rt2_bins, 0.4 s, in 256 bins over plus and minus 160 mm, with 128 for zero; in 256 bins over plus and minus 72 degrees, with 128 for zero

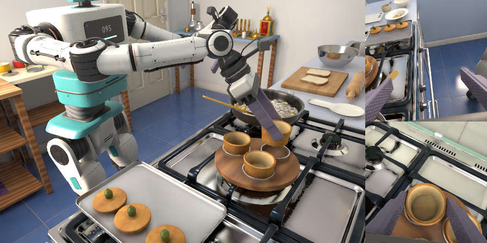R 772 -144 151, 61 8 -79, 13 -99 0, 74. L 460 92 216, -17 -80 -57, -97 24 -5, 128. Base. Camera 811 -785 493, -38 80 -47, 91 42 -3

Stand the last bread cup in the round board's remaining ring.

0 131 135 111 129 128 129 110 128 128 128 128 128 128 0 128 128 128
